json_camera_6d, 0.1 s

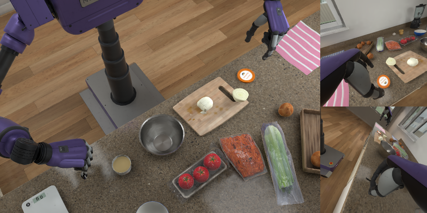R -381 262 1556, 6 53 85, 94 -32 13, 0, tips 29 70 196, 33 92 198, 11 77 123, -18 71 109, -38 70 99. L 508 -311 1704, -32 66 68, -47 -74 48, 78, tips 27 -10 218, 26 -153 219, 11 -76 130, -17 -70 116, -37 -69 104. Camera 2400, -6 -53 -85
{"right": {"position": [-0.381, 0.262, 1.556], "rotation": [-0.342, -0.787, 0.514, 0.938, -0.321, 0.134], "gripper": 0.000, "thumb": [0.029, 0.070, 0.196], "index": [0.033, 0.092, 0.198], "middle": [0.011, 0.077, 0.123], "ring": [-0.018, 0.071, 0.109], "little": [-0.038, 0.070, 0.099]}, "left": {"position": [0.508, -0.311, 1.704], "rotation": [-0.820, 0.170, -0.547, -0.474, -0.736, 0.483], "gripper": 0.078, "thumb": [0.027, -0.010, 0.218], "index": [0.026, -0.153, 0.219], "middle": [0.011, -0.076, 0.130], "ring": [-0.017, -0.070, 0.116], "little": [-0.037, -0.069, 0.104]}}

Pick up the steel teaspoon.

{"right": {"position": [-0.371, 0.242, 1.531], "rotation": [-0.324, -0.826, 0.461, 0.945, -0.305, 0.119], "gripper": 0.000, "thumb": [0.030, 0.074, 0.194], "index": [0.033, 0.089, 0.196], "middle": [0.011, 0.076, 0.124], "ring": [-0.017, 0.071, 0.109], "little": [-0.037, 0.069, 0.099]}, "left": {"position": [0.508, -0.311, 1.704], "rotation": [-0.820, 0.169, -0.547, -0.474, -0.736, 0.484], "gripper": 0.078, "thumb": [0.027, -0.010, 0.218], "index": [0.026, -0.153, 0.219], "middle": [0.011, -0.076, 0.130], "ring": [-0.018, -0.070, 0.115], "little": [-0.037, -0.069, 0.105]}}
